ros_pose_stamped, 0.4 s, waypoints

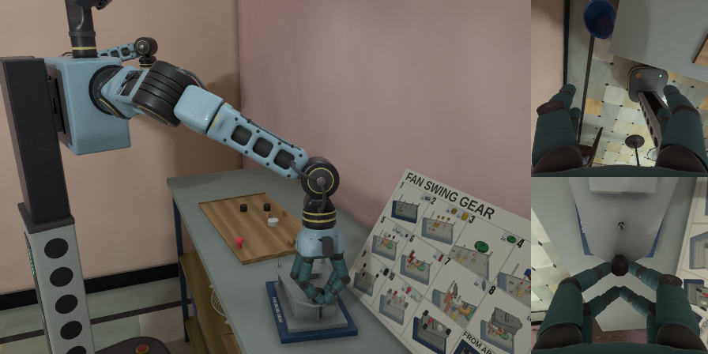R 236 -733 98, -5 -13 -99, 92 -40 0, 16, tips 18 -16 130, 19 16 131, -19 5 127, -19 -5 127. L 342 333 298, 0 0 -100, 0 -100 0, 112, tips 19 66 131, 19 -66 131, -19 -66 131, -19 66 131. Base. Camera -239 -1246 555, 54 78 -31, 82 -57 -1
right_pose: {position: {x: 0.2359, y: -0.7331, z: 0.0977}, orientation: {x: 0.835, y: 0.545, z: -0.057, w: 0.038}}
right_gripper: {position: 0.0159}
right_thumb: {thumb_x: 0.0185, thumb_y: -0.0156, thumb_z: 0.1303}
right_index: {index_x: 0.0186, index_y: 0.0165, index_z: 0.1308}
right_middle: {middle_x: -0.0186, middle_y: 0.0050, middle_z: 0.1266}
right_ring: {ring_x: -0.0186, ring_y: -0.0051, ring_z: 0.1266}
left_pose: {position: {x: 0.3418, y: 0.3330, z: 0.2978}, orientation: {x: -1.000, y: 0.000, z: 0.001, w: 0.000}}
left_gripper: {position: 0.1117}
left_thumb: {thumb_x: 0.0186, thumb_y: 0.0661, thumb_z: 0.1311}
left_index: {index_x: 0.0186, index_y: -0.0660, index_z: 0.1311}
left_middle: {middle_x: -0.0186, middle_y: -0.0660, middle_z: 0.1311}
left_ring: {ring_x: -0.0186, ring_y: 0.0661, ring_z: 0.1310}
base: {forward: 0.0000, left: 0.0000, turn_left: 0.000}

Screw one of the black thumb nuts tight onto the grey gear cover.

right_pose: {position: {x: 0.2263, y: -0.7191, z: 0.0977}, orientation: {x: 0.997, y: 0.041, z: -0.069, w: 0.002}}
right_gripper: {position: 0.0009}
right_thumb: {thumb_x: 0.0186, thumb_y: 0.0070, thumb_z: 0.1195}
right_index: {index_x: 0.0186, index_y: -0.0172, index_z: 0.1110}
right_middle: {middle_x: -0.0186, middle_y: -0.0155, middle_z: 0.1139}
right_ring: {ring_x: -0.0186, ring_y: 0.0154, ring_z: 0.1138}
left_pose: {position: {x: 0.3418, y: 0.3338, z: 0.2975}, orientation: {x: -1.000, y: 0.000, z: 0.001, w: -0.001}}
base: {forward: 0.0000, left: -0.0002, turn_left: 0.000}
